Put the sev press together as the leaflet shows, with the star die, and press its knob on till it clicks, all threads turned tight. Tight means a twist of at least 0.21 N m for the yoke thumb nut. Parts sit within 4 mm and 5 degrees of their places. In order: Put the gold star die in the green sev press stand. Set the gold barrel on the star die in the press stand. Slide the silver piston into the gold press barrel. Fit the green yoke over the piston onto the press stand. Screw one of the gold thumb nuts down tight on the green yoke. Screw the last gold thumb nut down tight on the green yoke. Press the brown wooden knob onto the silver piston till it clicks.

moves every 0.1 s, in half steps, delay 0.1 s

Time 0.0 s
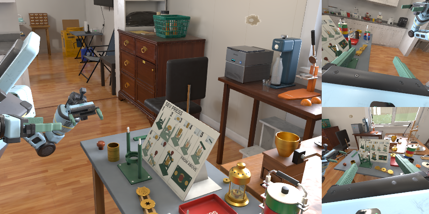C521 R424591453573521565569482430110e383636365 L425635560545512411411508456110e353691605

hold
R500496500 L500496500e495494506
R498484501e501488502 L500484500e488478516
R498470501e501476504 L498470501e485460519
R498458501e499464504 L498460501e485450519
R498450501499500498500e501456504 L500450500499500498500e490442522
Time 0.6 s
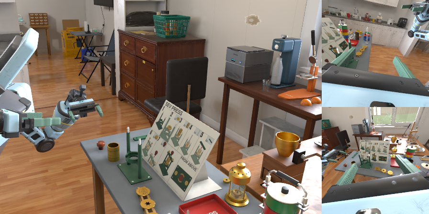C521 R423586453573521566569482430110e383633365 L424630560545512411411508456110e352686608

R498446501e504452505 L500444500e495440525
R500452500e501456504 L500450500e495446518
R500458500e497460503 L500458500e495454510
R500462500e494464502 L500464500e493458504
R500460500e494462502 L500460500e494454506
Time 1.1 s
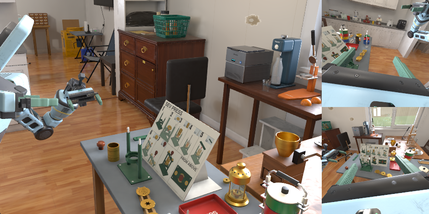C521 R423573453573521565569482430110e383621367 L424617560545511411410508456110e350671613

R500458500e492462502 L500458500e492452507
R500456500e492458502 L500458500e492450507
R500458500e492458500 L500458500e492450507
R500460500e490462501 L501460502e490450507
R502466499e485466500 L501466502e485452505
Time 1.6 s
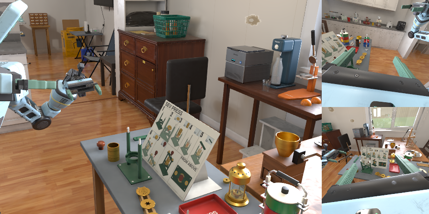C521 R423561453573521566569482430110e381609367 L424605560545511411411508456110e348658615

R504478499e480474498 L500478500e480456502
R504496499501500502500e487490500 L502494499501500502500e482472503
R502504499 L502502499
hold
R500496500
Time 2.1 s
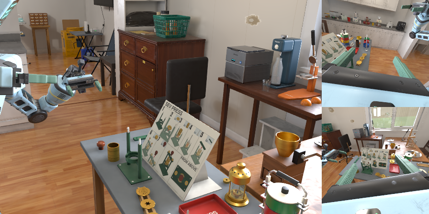C521 R424558453572521566569483430110e378605367 L425602560544512411410507456110e344649616

hold
hold
L501502491501500504500
L502506480500502508500
L507516460498506515500
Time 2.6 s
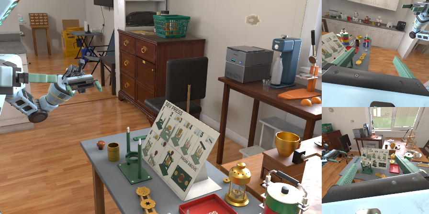C521 R424558453572521566569482430110e378605367 L425602559544513411410506456110e345648617

L510524436499508523500
L508532412503510530500
L502538393505512538500
L495540382510510541500e576476495
L488542378518508538500e592480478
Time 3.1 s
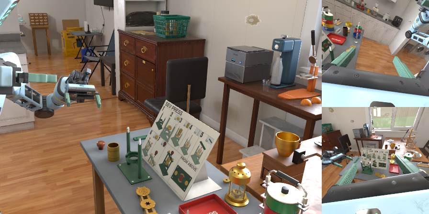C521 R424557453572521566569482430110e378605367 L426611536531526408409481464110e354644619

L487546383530502537500e606478463
L487550391544492533500e620474442
L501548422551476524500
L518542463554460513500
L530530503549452502500
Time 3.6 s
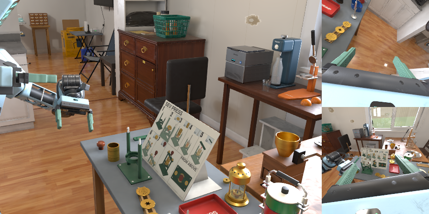C521 R424558453572521566569482430110e378605367 L425624510527563427421471445110e382637607

L539518532540452494500
L539510545529458491500
L534504544522468489500
L526502536515478489500
L516500524508486493500
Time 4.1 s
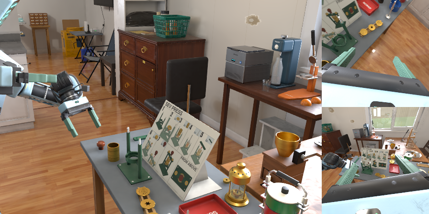C521 R424557453572521566569482430110e378605367 L435628519553577464448496415110e394630601

L508500512505492496500
L504500505
L500500500500500500500
hold
hold
B500502500
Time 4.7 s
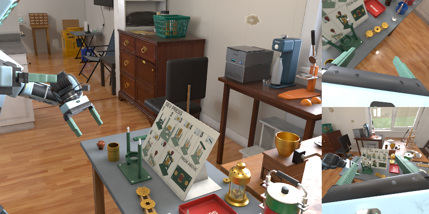C521 R424557453572521566569482430110e378605367 L436628522556577469452500412110e395629601

B501505500
L501500502 B503510501
B504515501
B505520502
B506524502
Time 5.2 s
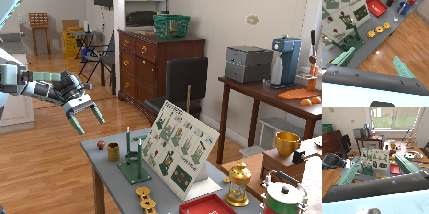C521 R425557458572521566569482430110e380605371 L438628527556577470452500412110e396629605

B507527502
B508530502
B509533503
B509535503
B509536503
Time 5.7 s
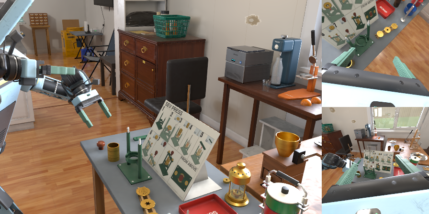C521 R431557475572521567570482431110e385605387 L442628544557577470453500412110e399629621

B510536502
B510536502
B509536503
B509535503
B509533503
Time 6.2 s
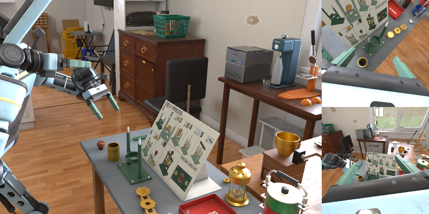C521 R437557496571521567570482431110e393605408 L448628565557577471454500411110e404629642

B508530502
B507527502
B506524502
B505520502
B504516501
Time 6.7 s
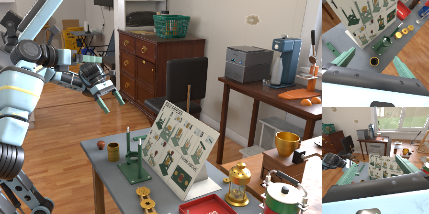C521 R442557513570521568571482432110e398605424 L452628582557577471455500411110e408629659

B503511501
B502506500
hold
hold
hold
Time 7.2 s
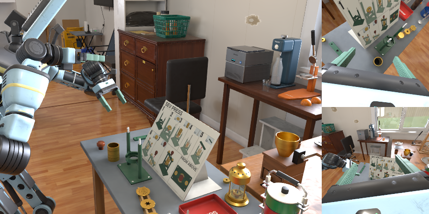C521 R443557517570521568571482432110e400605430 L453628586557577471455500411110e409629664

hold
hold
R506514498498500501470 L504488505
R513530494494500502500 L505474509501500502500
R526556488486498502500 L510450518504500505500e523444512
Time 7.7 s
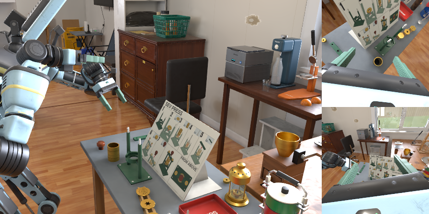C521 R444559516570522568571482432096e400605429 L454627587557577471455500411110e409628664

R536582482478496505500 L514430525505500509500e530410522
R544602478469494508500 L518414532506500513500e527388527
R547614475463492509500 L517412535506500513500e516384526
R549618475460490512500 L515420529505498511500e510402518
R549620475456488514500 L513438523504498507500e505430509
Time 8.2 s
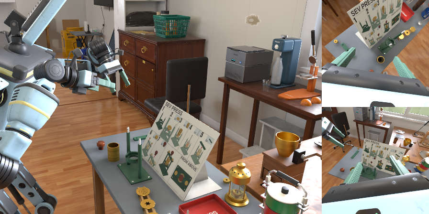C521 R455585511564544563576470443080e393612426 L458606594550583475456500410110e415605670

R548618473452484515500 L509460516503500503500e499454509
R546618471450482515500 L505476509e496470508
R546616471451480517500 L503488503
R546616471451478519500
R546616471454476520500
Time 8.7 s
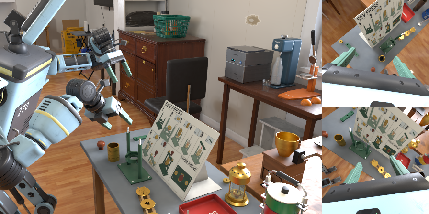C521 R468617503546577545589463473080e396614430 L460598597548585477456500410110e416592671

R543614470456474522500
R543614470459474523500
R543612470461474523500
R543612470465474521500
R542610472469476522500
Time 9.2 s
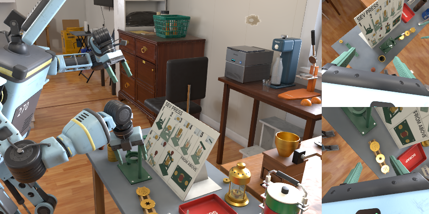C521 R480649495519596519598480508080e408616441 L460598597548585477456500410110e416593671

R540606475475480520500
R539600477480482517500
R533584479485488511500
R527564485489492505500
R519544492
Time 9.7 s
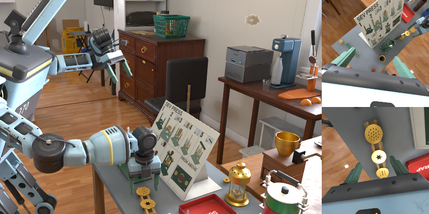C521 R490676489500600501596500527080e418619458 L460598597548585477456500410110e416593671

R511528496
hold
R502502499
hold
R500500500
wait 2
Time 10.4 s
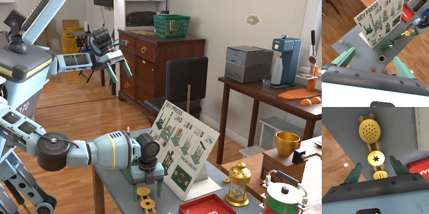C521 R492681488500600500596500528080e420620462 L460598597548585477456500410110e416593671

R502510499
R504520499
R504526501
R503526501
R500522500
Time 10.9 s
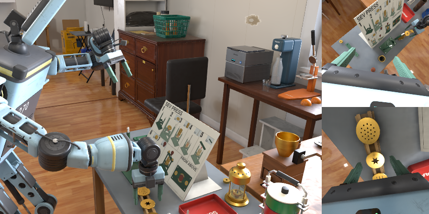C521 R493685488500600500596500527080e420621464 L460598597548585477456500410110e416593671

R500514500
hold
hold
hold
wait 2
R500502500501500502471
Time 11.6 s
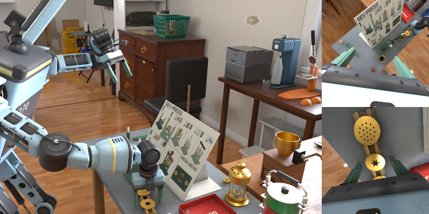C521 R493688488500600500596500527080e420622465 L460598597548585477456500410110e416593671

hold
R500500500
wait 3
R500500500500500500496
hold
hold
R500486500
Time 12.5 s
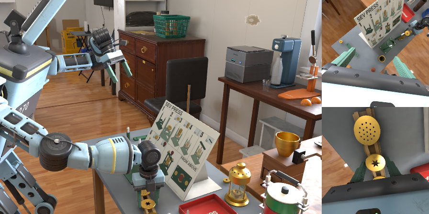C521 R493688488500600500596500527055e420622466 L460598597548585477456500410110e416593671

R496470501
R477454499
R452444500500498500500
R431436509502496499500
R417430523503494501500e465500440
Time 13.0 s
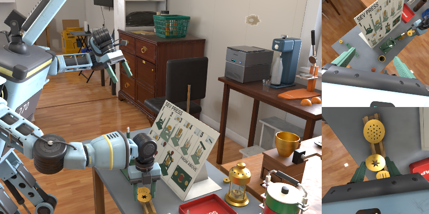C521 R488679488500600500596500528055e417620457 L460598597548585477456500410110e416593671

R415430545501492502500
R422434566501490502500
R432444586501490502500 L501500502
R445454601501490502500e527482527
R464466614500488500500e546464547
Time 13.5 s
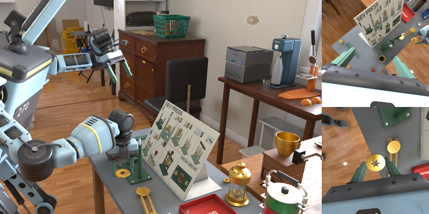C521 R467661502500600500593500536055e412620449 L460598597548585477456500410110e416593671

R482478619500488500500e550466566
R503492618500490500500
R522502611500490500500
R535512592500492500500
R541516571500494500500
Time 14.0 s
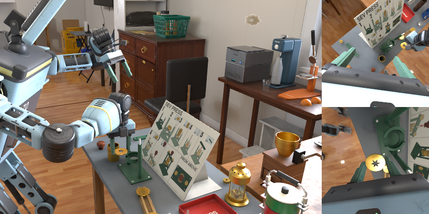C521 R464657533500600500589501545055e424614468 L460598597548585477456500410110e416593671

R541518552
R537516537501498497500
R525512521
R516508512
R509504503
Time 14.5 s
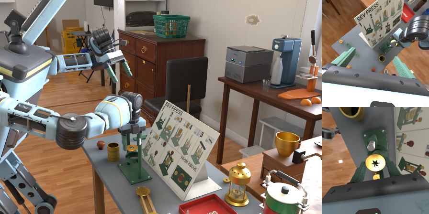C521 R473661547499600500588500548055e428613485 L460598597548585477456500410110e416593671

hold
R500498500
hold
hold
R500500500
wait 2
R502508499
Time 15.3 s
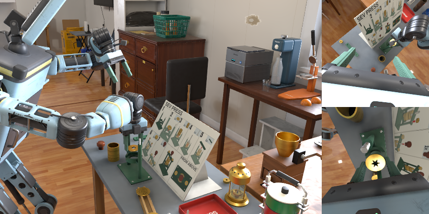C521 R475661547500600500588500548055e428612486 L460598597548585477456500410110e416593671

R503518501501502502500
R503524501
R500526500
R499520498
R500514500
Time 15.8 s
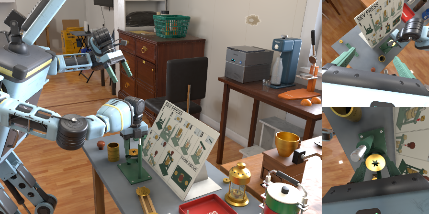C521 R475667547499600500588501547055e428614487 L460598597548585477456500410110e416593671

hold
hold
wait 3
R499502498498502501500
R499506498
R500508500
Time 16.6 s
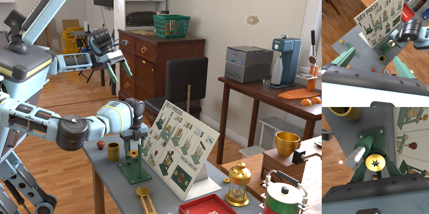C521 R475668547499600500589501546055e428615487 L460598597548585477456500410110e416593671

R500508500
R498508501
R498510501
R500510500
R502508499
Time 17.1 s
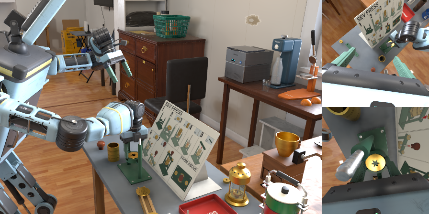C521 R475671547499600499589501546055e427616487 L460598597548585477456500410110e416593671

R501508502
R501508502
R500506500
R500500500
hold
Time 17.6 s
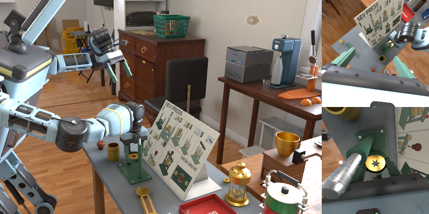C521 R475672547499600500589501546055e427617488 L459598597548585477456500410110e416593671

hold
hold
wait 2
R500500500500500500515 L500500500500500500472
hold
hold
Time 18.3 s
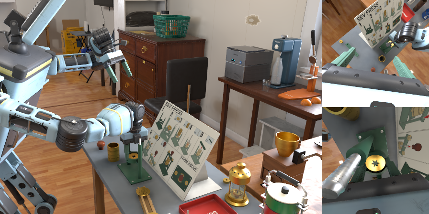C521 R475672547499600500589501546059e427617488 L460598597548585477456500410106e416593671

hold
hold
L499510498
L496522495500502500500
R500490500 L491546486500504500500
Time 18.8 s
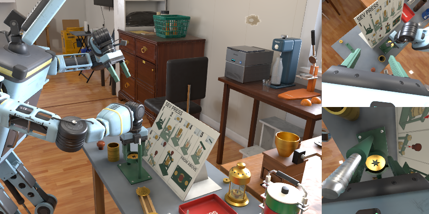C521 R475672547499600500589501546070e427617488 L460598597548585477456500410082e415593672

R500478500 L489570476500506500500
R500460500 L487590471500508500500
R500446500 L483602465500510500500
R501436497500502500500 L481608464500512500500
R501430496499506498500 L480610462500514500500
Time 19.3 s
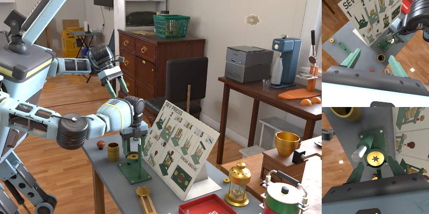C521 R475664547499600500589501546070e428613487 L456619590546585474450500413082e414604672

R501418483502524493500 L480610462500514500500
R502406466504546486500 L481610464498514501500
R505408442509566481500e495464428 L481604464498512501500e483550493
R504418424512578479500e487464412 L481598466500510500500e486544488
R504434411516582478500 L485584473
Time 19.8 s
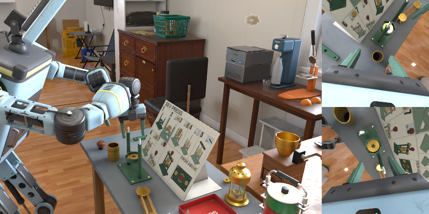C521 R476641540509600502598491515070e429604476 L451649580542585468440500420082e409620670

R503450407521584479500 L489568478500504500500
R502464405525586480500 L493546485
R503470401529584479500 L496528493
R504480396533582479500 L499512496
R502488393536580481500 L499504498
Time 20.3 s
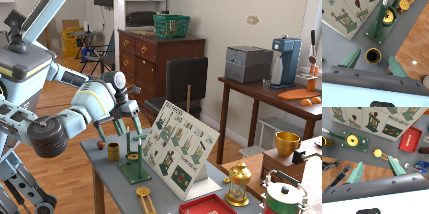C521 R476627514533594506575478438070e419603450 L448665575541585467437500423082e407629667

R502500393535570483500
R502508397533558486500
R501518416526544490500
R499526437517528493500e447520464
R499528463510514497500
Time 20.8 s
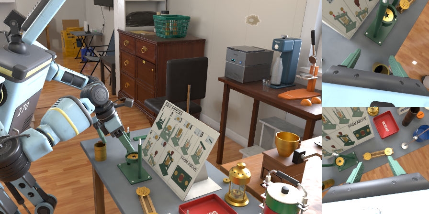C521 R477628486551586508522496403070e399608430 L448666575541585467437500423082e407629666

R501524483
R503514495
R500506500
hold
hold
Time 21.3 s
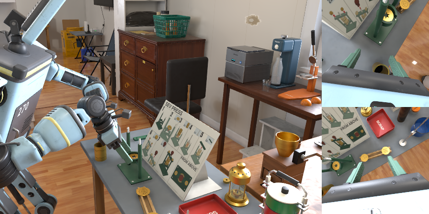C521 R477633481552585509516500401070e394611427 L448666575541585467437500423082e407629666

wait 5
L488502502
L476504503
L459508504
L447514504499500498500
L447524504
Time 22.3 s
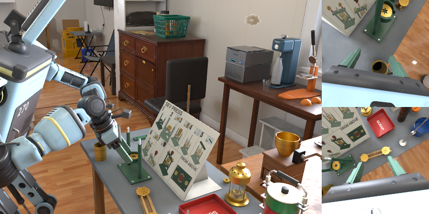C521 R477633481552585509516500401070e394611427 L443666575541585466437500423082e405630668

L457532503
L473536502
L488534502e491508505
L496526501e497502503
L502514499e496502501
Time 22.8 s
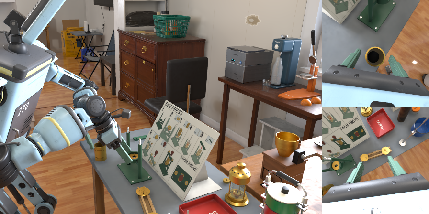C521 R477633481552585509516500401070e394611427 L433675576541585466437500423082e399635670

L500506500e497502499
Le500502500
hold
hold
hold
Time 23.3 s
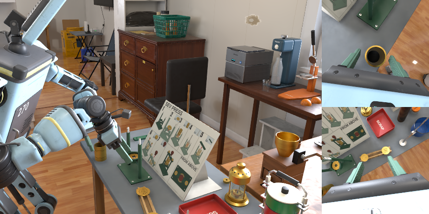C521 R477633481552585509516500401070e394611427 L433677576541585466437500423082e399635670

hold
L500498500500500500460
L500496500500500500460
L500496500500500500460
L500500500500500500460
L500500500500500500490
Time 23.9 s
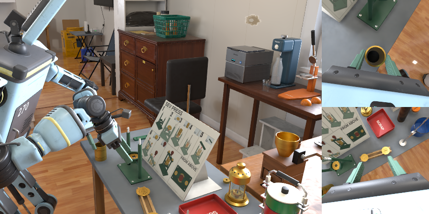C521 R477633481552585509516500401070e394611427 L433676576541585466437500423056e399635670

L500500500500500500490
L500500500500500500490
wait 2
L500488500
L502472499
L508444498
L511422495
L519402488500496500500
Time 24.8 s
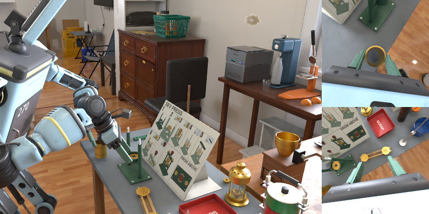C521 R477633481552585509516500401070e394611427 L434670576541585467437500423056e401633669

L526390484500490500500e558456465
L533386479499488498500e562450458
L539386477499486498500e562448451
L544392474500486500500e562446443
L549394468500484500500e558442436
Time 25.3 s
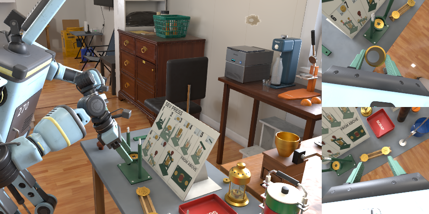C521 R477633481552585509516500401070e394611427 L442642572544585470444500417056e416621659

L557402460499484498500e551430436
L565414453499484498500e546416440
L575438445500482500500e538432434
L584464441500482500500e528460427
L580510440499484498500e517490432
